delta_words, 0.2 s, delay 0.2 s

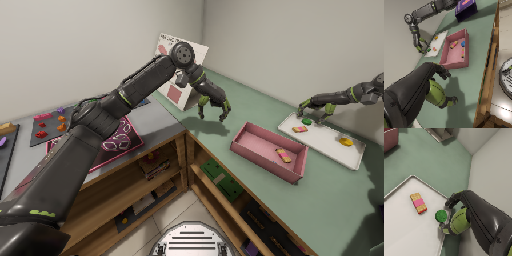R 522 371 437, 0 100 0, -61 0 79, 50, tips 15 15 124, 24 79 126, 7 79 126, -10 41 66, -21 39 60. L 74 307 368, 2 100 -2, -99 2 13, 56, tips 15 -11 125, 24 -82 125, 7 -83 125, -10 -40 66, -22 -39 60. Base. Head 0 45. Camera 1203, 0 71 71, 100 0 0

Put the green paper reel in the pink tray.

R down 13 tipaway 0 close 2t500503500i500497500m500497500r500500500l500500500 L right 0 close 1t500500500i500500500m500500500r500500500l500500499 B500500500
